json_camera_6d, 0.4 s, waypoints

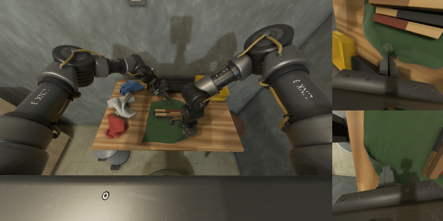R 105 123 630, -1 57 82, -33 -78 54, 0. L 7 -88 740, 53 49 69, -85 29 44, 2. Base. Head 0 55. Camera 601, 0 -57 -82
{"right": {"position": [0.105, 0.123, 0.630], "rotation": [-0.946, 0.263, -0.191, -0.325, -0.777, 0.538], "gripper": 0.000}, "left": {"position": [0.007, -0.088, 0.740], "rotation": [-0.018, 0.820, -0.572, -0.847, 0.292, 0.445], "gripper": 0.002}, "base": [0.000, 0.000, 0.000], "head": [0.001, 0.961]}

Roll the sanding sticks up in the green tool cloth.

{"right": {"position": [0.121, 0.144, 0.617], "rotation": [-0.946, 0.264, -0.191, -0.325, -0.776, 0.541], "gripper": 0.000}, "left": {"position": [0.007, -0.088, 0.739], "rotation": [-0.012, 0.820, -0.572, -0.848, 0.295, 0.440], "gripper": 0.003}, "base": [0.000, 0.000, -0.001], "head": [0.013, 0.957]}
